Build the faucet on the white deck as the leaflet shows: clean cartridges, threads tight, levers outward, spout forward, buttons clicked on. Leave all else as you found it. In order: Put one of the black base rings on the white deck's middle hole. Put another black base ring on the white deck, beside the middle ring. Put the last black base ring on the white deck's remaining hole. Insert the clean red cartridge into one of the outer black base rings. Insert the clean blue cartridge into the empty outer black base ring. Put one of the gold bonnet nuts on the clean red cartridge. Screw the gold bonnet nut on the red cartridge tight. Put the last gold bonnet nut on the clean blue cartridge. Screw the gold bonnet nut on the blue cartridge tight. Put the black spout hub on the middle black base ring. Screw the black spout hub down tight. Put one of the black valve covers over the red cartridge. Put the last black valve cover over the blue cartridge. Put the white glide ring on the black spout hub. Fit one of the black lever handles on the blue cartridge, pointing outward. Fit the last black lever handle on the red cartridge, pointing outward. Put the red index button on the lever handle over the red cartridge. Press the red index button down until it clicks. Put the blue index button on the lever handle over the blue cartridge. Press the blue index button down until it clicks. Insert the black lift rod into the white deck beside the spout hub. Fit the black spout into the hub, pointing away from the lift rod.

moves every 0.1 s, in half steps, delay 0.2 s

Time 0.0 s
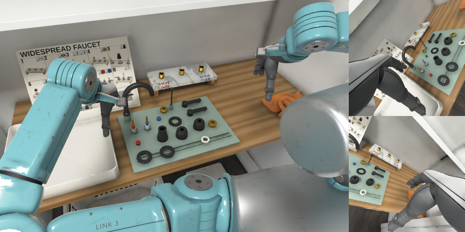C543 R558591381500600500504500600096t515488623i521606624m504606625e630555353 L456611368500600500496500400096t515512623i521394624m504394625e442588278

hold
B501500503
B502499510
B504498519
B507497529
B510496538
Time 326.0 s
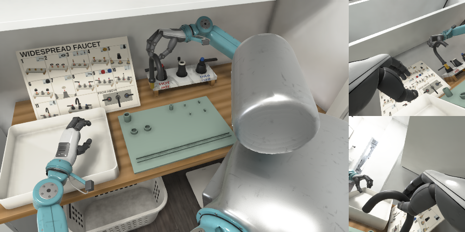C543 R483607449443568454428432489015t515529624i520558625m505559625e584624451 L431639378516551584508584447040t515481624i521425625m504426625e453652263

R571472582500506500500
R571474582500508500500
R568476582501508499500
R564480577500506497500
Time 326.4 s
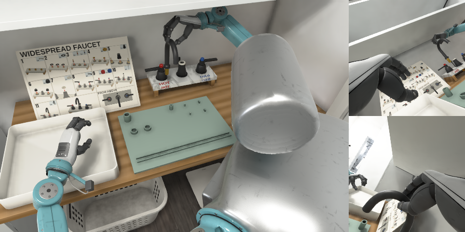C543 R498601466441567456428431493015t516529624i520558625m505559625e591619452 L431639378516551584508584447040t515481624i521425625m504426625e453652263

R557484567500504500500
R543492550500504500500
R529500533
R512502516
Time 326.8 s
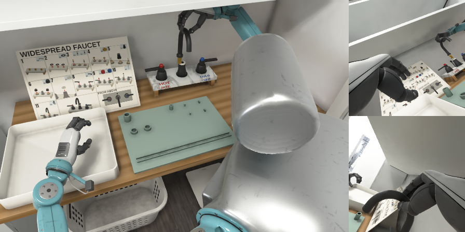C543 R510598482439567459427431496015t516529624i520558625m505559625e590615452 L431639378516551584508584447040t515481624i521425625m504426625e453652263

hold
R500500500
hold
R500500500
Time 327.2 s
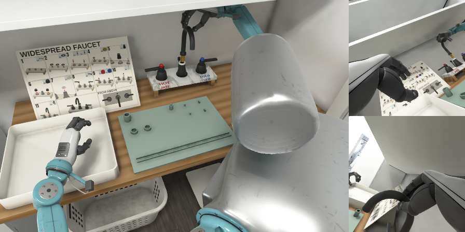C543 R513598485439568459427432496015t516529624i520558625m505559625e589613453 L431639378516552584508584447040t515481624i521425625m504426625e453652263

R499500501503498500500
R497502503507494499500
R497502503507492499500
R497502503506492497500
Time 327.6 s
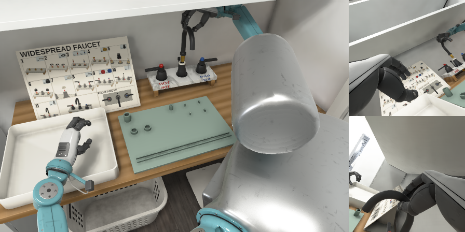C543 R513598485439568459427432495015t516529624i520558625m505559625e589613453 L431639378516552584508584447040t515481624i521425625m504426625e453652263

Rt501525491i500486495
R500500500
hold
hold
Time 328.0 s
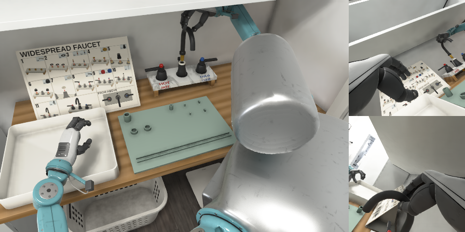C543 R513599486442571459426433489015t515529624i520559625m505559625e584611453 L431639378516552584508584447040t515481624i521425625m504426625e453652263

R501506499
R501512499499502501500
R501516501
R501514501
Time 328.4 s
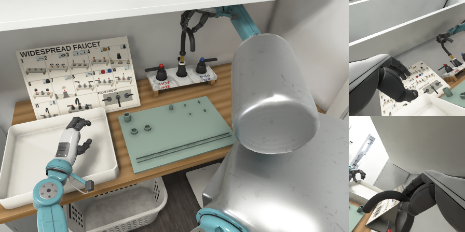C543 R513600486442570459426433490015t515529624i520558625m505559625e584611453 L431639378516551584508584447040t515481624i521425625m504426625e453652263

R500508500
hold
hold
R501498499
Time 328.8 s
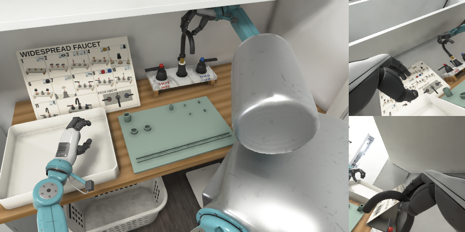C543 R513602486441570459427433490015t515529624i520558625m505559625e586614453 L431639378516552584508584447040t515481624i521425625m504426625e453652263

hold
hold
hold
R501498499t501525491i500487495m500491496
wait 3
R500506500
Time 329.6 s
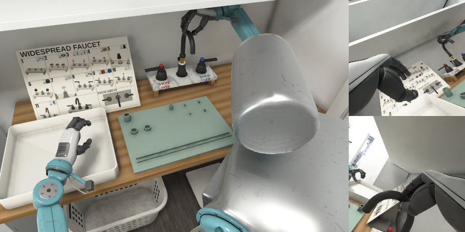C543 R513602486441570459427433490015t515529624i521558625m505559625e586614453 L431639378516552584508584447040t515481624i521425625m504426625e453652263

R500514500
R500524500e514506497
R500528500e514510497
R500526500
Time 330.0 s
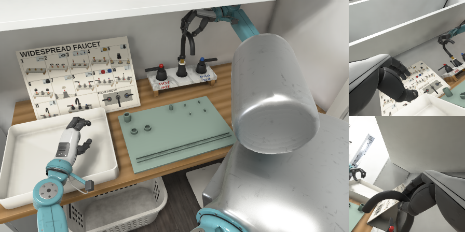C543 R513604486441570459427433490015t515529624i521558625m505559625e587615453 L431639378516552584508584447040t515481624i521425625m504426625e453652263

R500522500
hold
hold
R500500500
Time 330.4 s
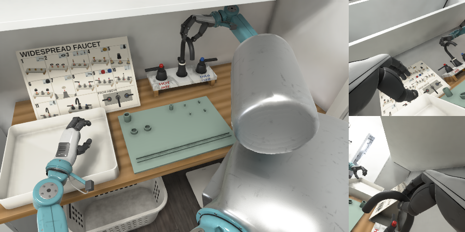C543 R513610486441570459427433490015t515529624i521559625m505559625e589617452 L431639378516552584508584447040t515481624i521425625m504426625e453652263

hold
Rt500519494i500491497m500493497
Rt500507498i500497499m500497499
Rt500499500i500501500m500501500
Rt500499500m500501500
Rt500499500i500502500m500502500
R501500501t500498500i500502500m500502500
R506496503t500495500i500508500m500507500
R513486507t500491500i500511500m500511500
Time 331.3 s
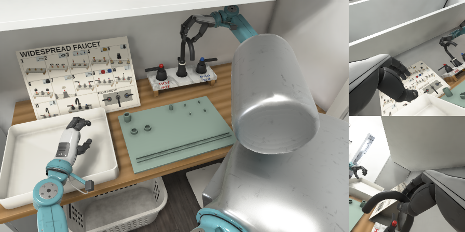C543 R513610486441570459427433490019t515527624i521561625m505561625e589617452 L431639378516551584508584447040t515481624i521425625m504426625e453652263

R521478513t500495500i500510500
R532480513
R547486511
R571492510
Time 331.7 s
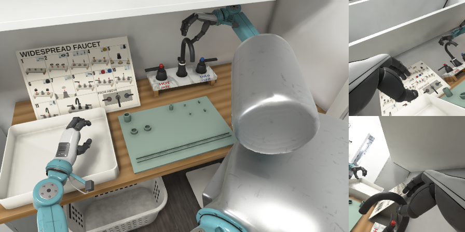C543 R515607487441570459427433490037t515520624i521571625m504572625e588615452 L431639378516551584508584447040t515481624i521425625m504426625e453652263

R590498510
R603504506
R606508503
R602508504
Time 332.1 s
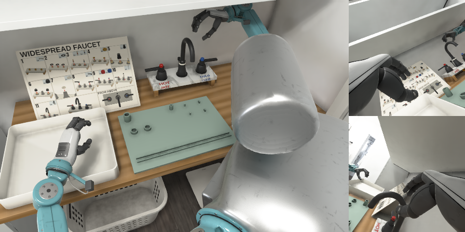C543 R527605489441570459427433490038t515520624i521573625m504573625e594613452 L431639378516551584508584447040t515481624i521425625m504426625e453652263

R593508504
R574508501
R551504501
R527502502
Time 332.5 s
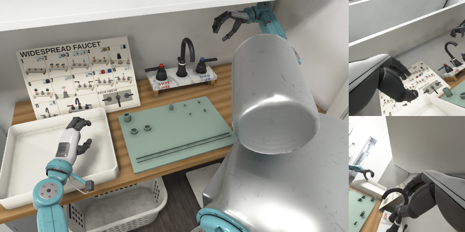C543 R551607490441570460427432491038t515520624i521573625m504573625e605612450 L431639378516551584508584447040t515481624i521425625m504426625e453652263

hold
hold
R499500499
hold
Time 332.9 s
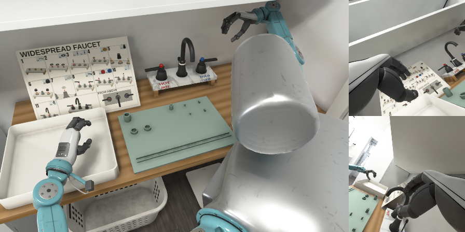C543 R558607491441570459427433490038t515520624i521573625m504573625e606611449 L431639378516551584508584447040t515481624i521425625m504426625e453652263

hold
hold
hold
hold
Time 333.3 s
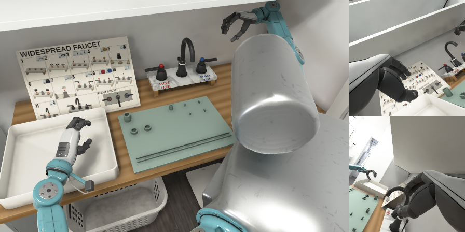C543 R558607491441570459427433490038t515520624i521573625m504573625e606611449 L431639378516551584508584447040t515481624i521425625m504426625e453652263

hold
hold
hold
hold
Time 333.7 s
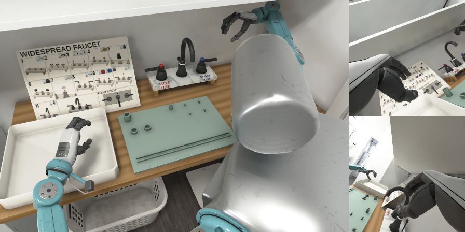C543 R558607491441570459427433490038t515520624i521573625m504573625e606611449 L431639378516551584508584447040t515481624i521425625m504426625e453652263

hold
hold
hold
hold
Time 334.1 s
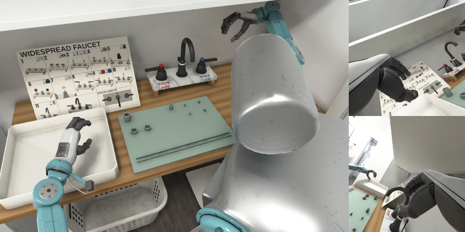C543 R558607491441570459427433490038t515520624i521573625m504573625e606611449 L431639378516551584508584447040t515481624i521425625m504426625e453652263

done
